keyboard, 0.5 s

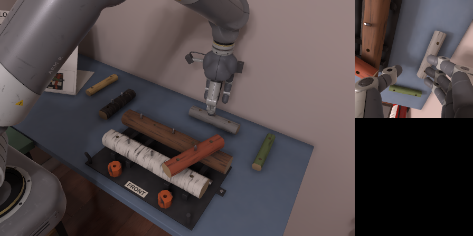R 135 498 687, -1 100 0, 30 0 95, 52, tips 0 -39 176, 30 37 178, 0 37 178, -30 37 178. Base. Camera 640, 2 64 77, 100 -3 0

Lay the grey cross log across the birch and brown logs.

> d22 f47 w49 i2 e14
